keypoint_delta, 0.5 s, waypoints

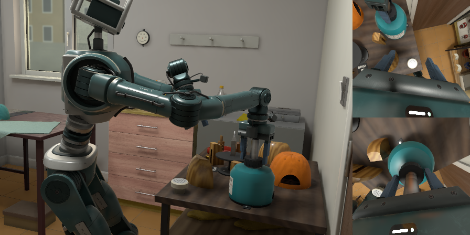R 278 338 1153, 0 100 -1, 80 0 -60, 68. L 80 238 1191, 34 88 -34, -71 0 -70, 81. Base. Camera 1284, 1 18 98, 100 -5 0

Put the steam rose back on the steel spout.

R501499501480500451516501546 L500500500 B500500500
